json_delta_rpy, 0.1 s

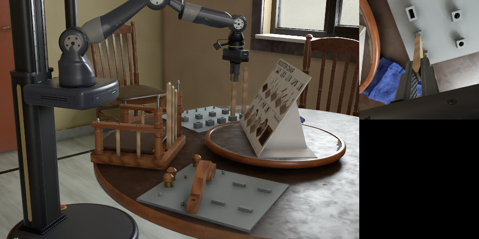R 638 287 191, 0 0 -100, -84 54 0, 9. Base. Camera 1131 -1525 535, -36 89 -27, 93 38 1

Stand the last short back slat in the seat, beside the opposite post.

{"arm": {"position": {"x": -0.1, "y": -0.1, "z": 12.5}, "grip": 0.00}}
